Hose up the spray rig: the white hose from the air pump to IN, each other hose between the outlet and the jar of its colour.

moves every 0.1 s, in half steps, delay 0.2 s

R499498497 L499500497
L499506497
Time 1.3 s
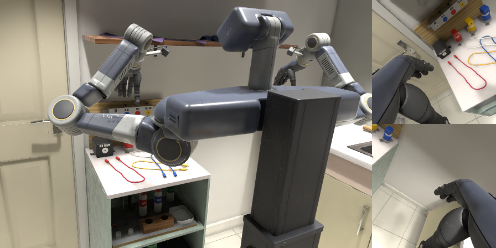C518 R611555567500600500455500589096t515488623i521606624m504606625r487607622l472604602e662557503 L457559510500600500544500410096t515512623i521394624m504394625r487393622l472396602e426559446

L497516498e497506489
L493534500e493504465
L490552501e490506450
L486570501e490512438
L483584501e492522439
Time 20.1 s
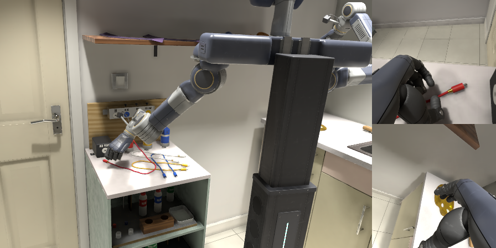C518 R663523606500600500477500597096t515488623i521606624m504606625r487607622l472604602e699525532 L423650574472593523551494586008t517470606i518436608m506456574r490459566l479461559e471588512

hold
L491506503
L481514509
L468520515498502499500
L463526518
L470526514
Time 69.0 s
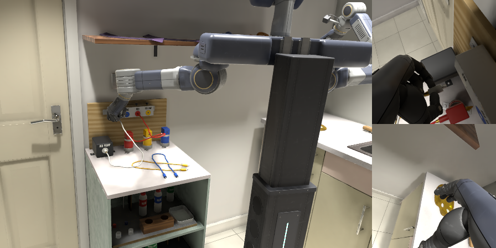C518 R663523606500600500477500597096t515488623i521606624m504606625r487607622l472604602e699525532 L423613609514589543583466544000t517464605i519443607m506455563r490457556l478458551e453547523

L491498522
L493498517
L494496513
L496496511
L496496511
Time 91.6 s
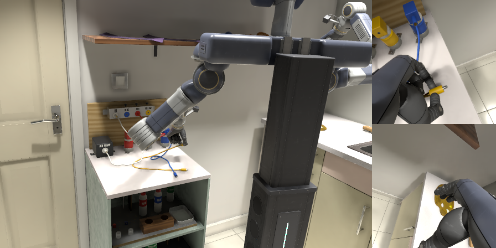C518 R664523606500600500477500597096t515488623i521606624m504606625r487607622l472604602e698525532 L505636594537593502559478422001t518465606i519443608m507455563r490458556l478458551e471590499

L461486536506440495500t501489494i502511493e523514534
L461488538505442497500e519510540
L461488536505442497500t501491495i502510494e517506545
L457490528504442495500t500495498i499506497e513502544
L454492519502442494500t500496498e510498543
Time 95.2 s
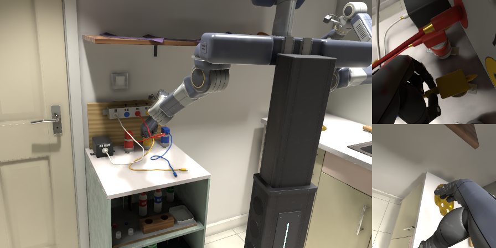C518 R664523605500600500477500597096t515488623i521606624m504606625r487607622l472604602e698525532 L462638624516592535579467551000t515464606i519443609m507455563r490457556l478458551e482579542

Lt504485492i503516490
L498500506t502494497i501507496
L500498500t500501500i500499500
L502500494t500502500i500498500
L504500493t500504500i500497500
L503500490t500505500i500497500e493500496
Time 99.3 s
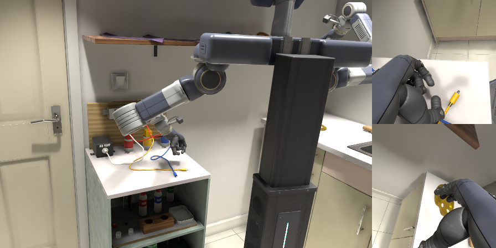C518 R664523606500600500477500597096t515488623i521606624m504606625r487607622l472604602e698525532 L502642570520594472438490422009t517470607i518436608m506457574r490460566l479461560e458574493

L479524474502556494500e498496546
L480522477499548496500
L485516483499534497500
L491510489500520500500
L496504492500510500500
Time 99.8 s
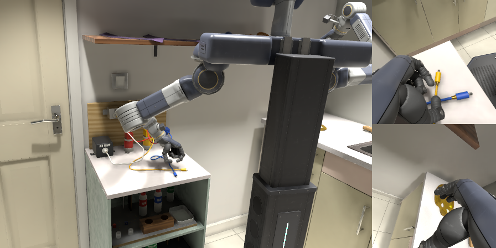C518 R664523606500600500477500597096t515488623i521606624m504606625r487607622l472604602e699525532 L495649563509593465408495462009t517470607i518436608m506457574r490460566l479461560e459574503

hold
hold
L501498498500500500500
L501500498
L503506490
L509512480502502501500
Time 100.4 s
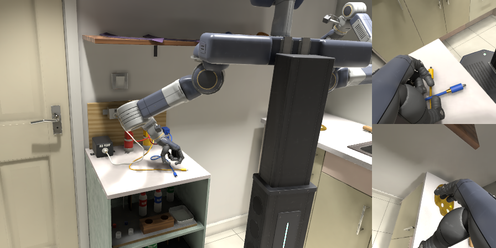C518 R664523606500600500477500597096t515488623i521606624m504606625r487607622l472604602e699525532 L495649562507593464405495468009t517470607i518436608m506457574r490460566l479461560e459574504

L514520469
L516524461504504501500
L514528469e504508482
L508526482
L503522490
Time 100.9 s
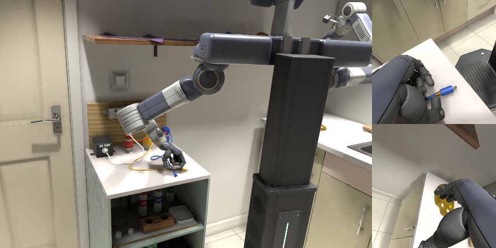C518 R664523606500600500477500597096t515488623i521606624m504606625r487607622l472604602e698525532 L498655556506594466405495470009t517470607i518436608m506457574r490460566l479461560e460577498

L501516496
hold
hold
L499500497t500499500i500501501
L498498499t500495500i500504501
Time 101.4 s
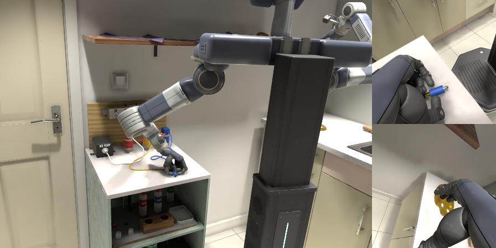C518 R664523606500600500477500597096t515488623i521606624m504606625r487607622l472604602e698525532 L499659554506594466405495470008t517470607i518436607m506457574r490460566l479461560e461578498

hold
L499498497i500505500
Li500505500
Lt500501499i500502499
Lt501496496i501506496m500500498r500499498l500500498
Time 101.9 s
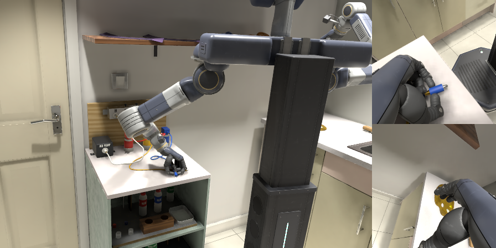C518 R664523606500600500477500597096t515488623i521606624m504606625r487607622l472604602e698525532 L499658554506594466405495470002t517466607i518440609m506457574r490460566l479461560e461578498

Lt501490494i502510493m500500497r500500497
Lt502489494i502510494m500500497r500500497l501500497
Lt501489495i502511495m500500497r500500497
L499498497m500500497r500500497l501500498
L499490497m500500497r500500497l500500498
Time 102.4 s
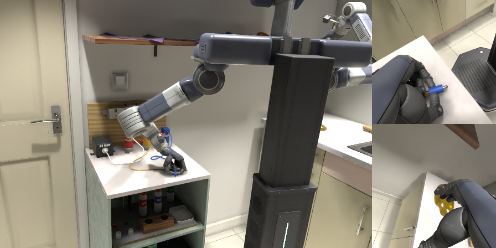C518 R664523606500600500477500597096t515488623i521606624m504606625r487607622l472604602e698525532 L499658554506594466405495470000t518465605i519443607m506457571r490460563l479461557e461578498

L500480500m500500497r500500497l500500498
L499466502500494500500
L498452506502484501500m500500497r500499497l500499498
L498440512504470501500e490480465
L498434518504458499500e491478455
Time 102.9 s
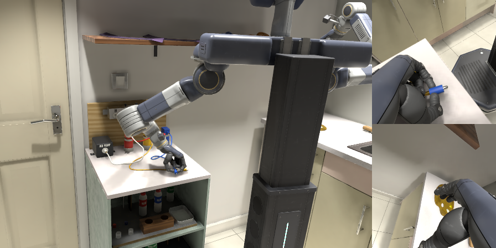C518 R664523606500600500477500597096t515488623i521606624m504606625r487607622l472604602e698525532 L498653555507594466406495467000t517465605i518443608m506456566r491460559l479460554e459576495

L497434524504448499500t502489495m500499498r499499499l500499499
L497436529506440500500
L497436530506436502500
L494438532504436501500m500499499r500498499l500499499e502482454
L489442534502436501500
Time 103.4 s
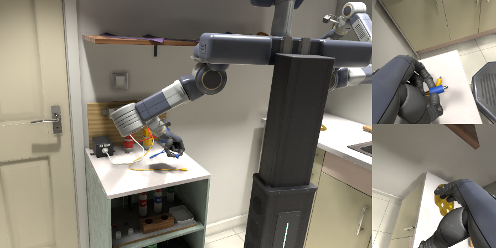C518 R663523606500600500477500597096t515488623i521606624m504606625r487607622l472604602e698525532 L498635562519595477431497428001t517465606i518443608m506455563r490459557l478459552e459572480

L482448538500436500500
L477452541498436499500
L473454544497436497500
L471454545497436495500
L470456543499436497500
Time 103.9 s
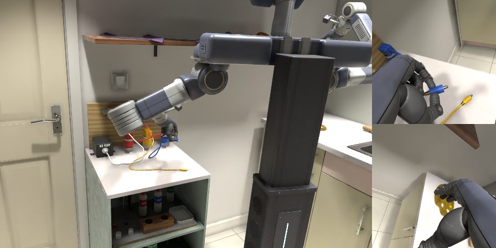C518 R664523606500600500477500597096t515488623i521606624m504606625r487607622l472604602e698525532 L494620573528596492484496401001t517465606i518443608m506455562r490457556l478458551e458567476

L470458543499436497500
L468460542500436494500e498512533
L463468539504436495500e502518532
L456476534506436495500e507528530
L448486532510436495500e514534530
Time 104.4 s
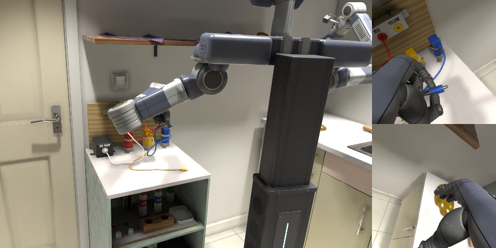C518 R664523606500600500477500597096t515488623i521606624m504606625r487607622l472604602e699525532 L486609586532594509542495410001t517465606i518443608m506455562r490457556l478458551e457570483

L445492529511436497500
L443494528513438500500
L443496528513438500500
L443498528510438501500e512522554
L443498528508438502500e506510567
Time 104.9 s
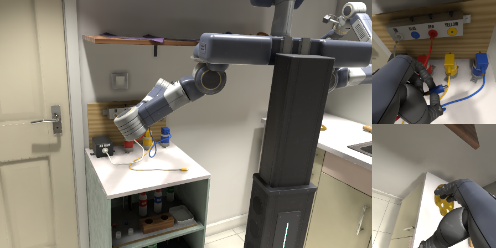C518 R663523606500600500477500597096t515488623i521606624m504606625r487607622l472604602e698525532 L470606597521591535586500449001t517465606i518443608m506455562r490457556l478458551e462580492

L442502526500438500500e503500576
L441508521495438496500e503492583
L438510518490440493500e504482587
L438512518487442489500e506476586
L443514522489448488500e508472582
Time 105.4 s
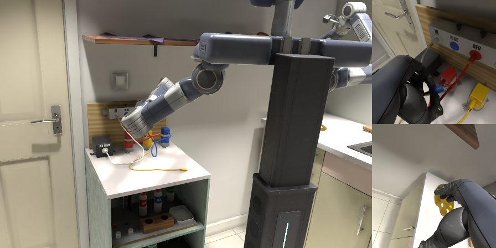C518 R664523606500600500477500597096t515488623i521606624m504606625r487607622l472604602e698525532 L453607604499591541600499505001t518465606i518443608m506455562r490457556l478458551e463579512

L448516525491458489500
L458516527494472492500
L469514526497482495500
L479510521
L489506515
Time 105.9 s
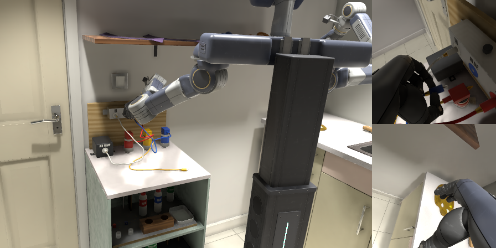C518 R664523606500600500477500597096t515488623i521606624m504606625r487607622l472604602e698525532 L439612611494595532590491544001t518465606i518443608m506455562r490457556l478458551e466573530

L496502507
L498500499
hold
hold
hold
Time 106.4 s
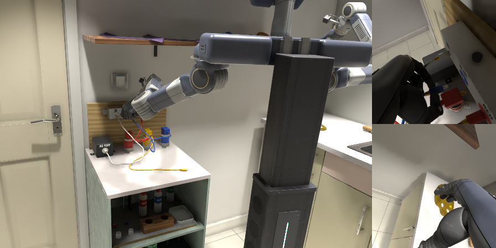C518 R664523606500600500477500597096t515488623i521606624m504606625r487607622l472604602e699525532 L437613614493595531589491546001t518465606i518443608m506455562r490457556l478458551e467572532

hold
L494498506502498501500t502484492i503515490
L489498515504494501500t502483491i503516489
L486498523505494504500t503482490i504518488
L485500527505494504500t502482490
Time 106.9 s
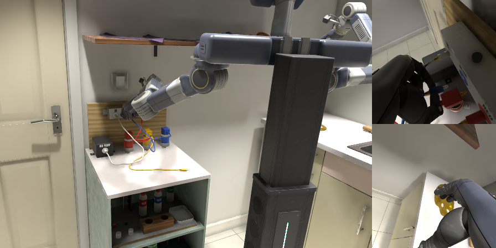C518 R664523606500600500477500597096t515488623i521606624m504606625r487607622l472604602e699525532 L436613616493594532588491547000t518464606i519443608m506455562r490457556l478458551e468571534

L486498523
L491498516
L494498511
L496496513
L496496520
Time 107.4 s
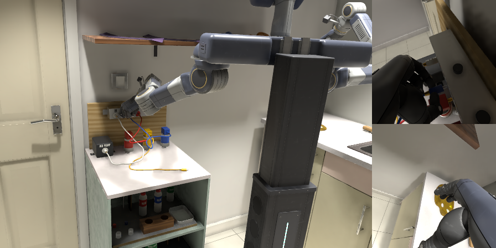C518 R664523606500600500477500597096t515488623i521606624m504606625r487607622l472604602e699525532 L433613622490594534586491550000t517464606i519443607m506455562r490457556l478458551e470568540

L495498523
L496498526
L497498522
L498496518
hold
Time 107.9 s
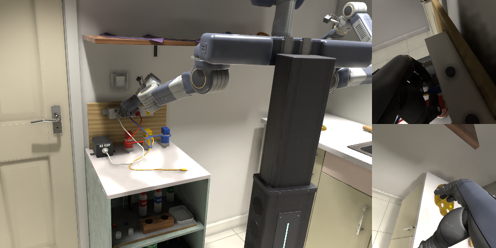C518 R664523605500600500477500597096t515488623i521606624m504606625r487607622l472604602e698525532 L432613624490594533586492551000t515464605i518443607m506455562r490457556l478458551e472566543

hold
hold
hold
L501498511t504488494i503513493
L503498505t501496498i501504498
L502498501t500501500i500499500
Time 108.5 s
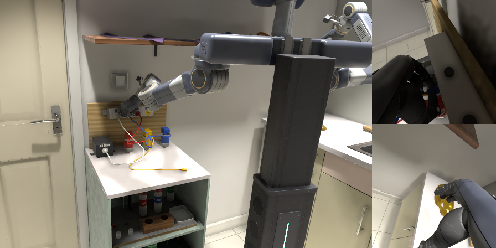C518 R664523605500600500477500597096t515488623i521606624m504606625r487607622l472604602e698525532 L432613624489593534586491551000t515464605i518443608m506455562r490457556l478458551e472566543

L503500499t500502500i500499500e494496494
L504500495t500504501i500499499
L504498493t500503501
L503494490t500501500
L504490489t500499499
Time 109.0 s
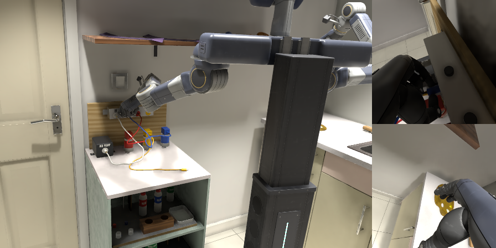C518 R663523606500600500477500597096t515488623i521606624m504606625r487607622l472604602e699525532 L433613624490593534587491549006t514467606i518439608m506455562r490457556l478458551e470567541

L509482478
L515478467
L525478453502502501500t501500500i500499500m500501503r500502502l500501502
L537478442501508503500t502501501m500502507r500501504l500501503
L552482443502518507500m500502507r500503504l501502505e483532436
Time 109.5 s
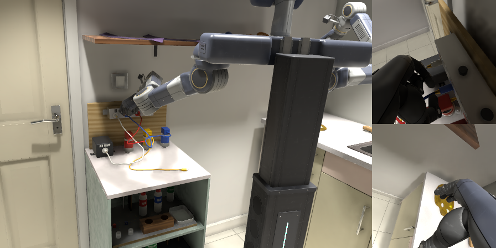C518 R664523606500600500477500597096t515488623i521606624m504606625r487607622l472604602e699525532 L436608617490593535587491549004t514467605i518439607m506455563r490458556l478458551e467570534

L564490449505530510500t502501501m500501507r500501506l500501503e488536431
L578496460510542514500m500500505r500500504l501502503e494540425
L586498468512550514500m500500502r500500504l501502503e499538422
L587502471513554511500m500499502l501501503e504534422
L585510470510556507500r500500502e507528418
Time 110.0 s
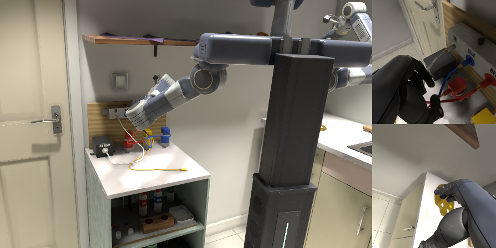C518 R664523606500600500477500597096t515488623i521606624m504606625r487607622l472604602e698525532 L455605605492589544598499519005t517468606i518438607m506457573r490459564l479461557e464580514

L581522469503558503500e507520418
L576532465498560499500e504508422
L573540462492560499500e498496428
L571546462487560500500e491484441
L569550461485558500500e484472451
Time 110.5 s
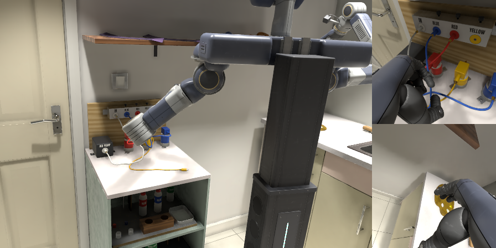C518 R664523606500600500477500597096t515488623i521606624m504606625r487607622l472604602e698525532 L478612596515589544593502464006t517468606i518438607m506456574r490460566l479461559e465584493

L567550460487558502500e479464462
L559552460489558503500e476458469
L547554456491558501500e474452475
L532558453493556502500e470442476
L516562449496554501500e466432487
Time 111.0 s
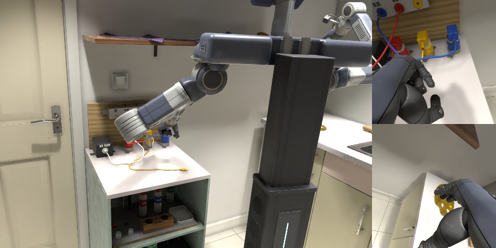C518 R664523606500600500477500597096t515488623i521606624m504606625r487607622l472604602e698525532 L496627585531593520560497420006t517468606i518438607m506456574r490460566l479461559e460574482

L506564447498552499500e461420504
L500564448500550500500e461414532
L498558453500546500500e464416556
L497548461498540499500e474434569
L498534472498528499500e484454558
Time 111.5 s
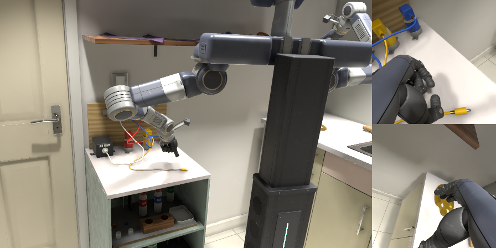C518 R663523606500600500477500597096t515488623i521606624m504606625r487607622l472604602e698525532 L499644570536593501516495401006t517468606i518438607m506456574r490460566l479461559e451554486

L499520483500516500500
L501508490500508500500
hold
hold
hold
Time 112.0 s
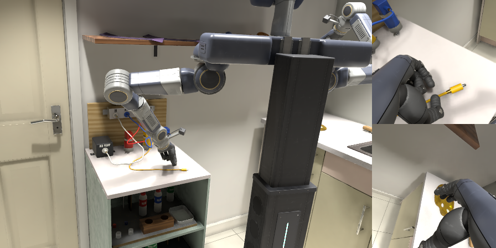C518 R664523606500600500477500597096t515488623i521606624m504606625r487607622l472604602e699525532 L498650566535593495501494400006t517468606i518438607m506456574r490460566l479461559e448547495

L513504498t500502500i499498500
L524506497501498503500
L535508496
L539510496501496504500i500499500
L528516496
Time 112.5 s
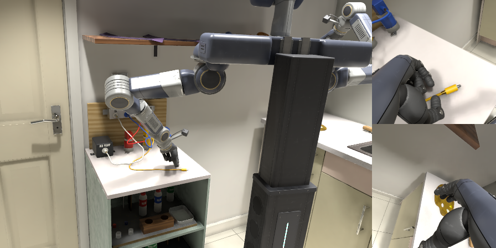C518 R663523606500600500477500597096t515488623i521606624m504606625r487607622l472604602e698525532 L503651566535594496502495400008t517470606i518436607m506456574r490460566l479461559e450555490

L513520498
L503520499
L498514499
L501506498
hold
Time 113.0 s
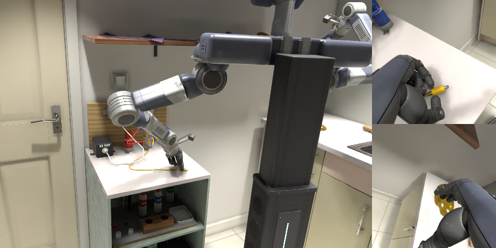C518 R664523606500600500477500597096t515488623i521606624m504606625r487607622l472604602e698525532 L507656565533594496504495400009t517470606i518436607m506456574r490460566l479461559e454564486

hold
L499500497
hold
L499504502501502503500
L503508505501504503500
